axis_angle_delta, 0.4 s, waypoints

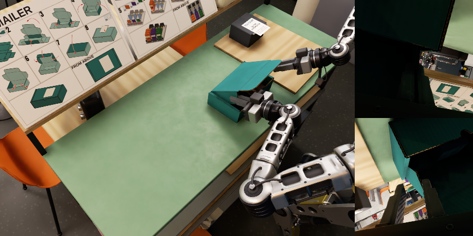R 434 -71 116, 78 35 -52, -25 94 25, 26. L 474 151 103, 94 -1 -34, 0 100 -4, 2. Base. Camera 183 797 925, 38 -44 -81, -76 -65 0

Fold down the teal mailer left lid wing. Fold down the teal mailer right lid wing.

right position: 1.3 -3.6 1.9; rotation: 0.61 0.78 -0.17 20.4
left position: 0.0 0.0 -0.1; rotation: 0.10 0.98 0.19 0.6; gripper: 0.0
base: 0.0 0.0 0.0
